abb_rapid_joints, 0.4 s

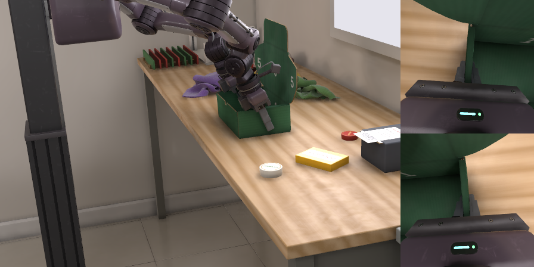R joints 71 41 -103 97 -51 -34 138, 509 -167 28, 37 -1 -93, -2 -100 0, 9. L joints 44 27 -67 87 -61 -55 120, 516 68 26, 38 -1 -92, -3 -100 0, 9. Torso joints 841. Base. Camera -51 -1795 585, 20 93 -31, 97 -24 -7
T_ROB_R: MoveAbsJ [70.8,41.4,-102.8,96.5,-50.8,-34.5,137.7], vmax, fine, tool0;
T_ROB_R: g_MoveTo 8.8;
T_ROB_L: MoveAbsJ [44.0,26.5,-66.8,87.4,-60.6,-54.7,120.3], vmax, fine, tool0;
T_ROB_L: g_MoveTo 9.0;
Set_torso [840.5];
Set_base [0.0,0.0,0.0];

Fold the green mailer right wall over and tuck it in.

T_ROB_R: MoveAbsJ [69.2,40.0,-103.7,93.8,-48.0,-34.3,136.0], vmax, fine, tool0;
T_ROB_R: g_MoveTo 4.0;
T_ROB_L: MoveAbsJ [44.0,26.4,-67.2,86.5,-60.2,-54.1,119.5], vmax, fine, tool0;
T_ROB_L: g_MoveTo 4.2;
Set_torso [837.9];
Set_base [-0.1,0.2,0.0];
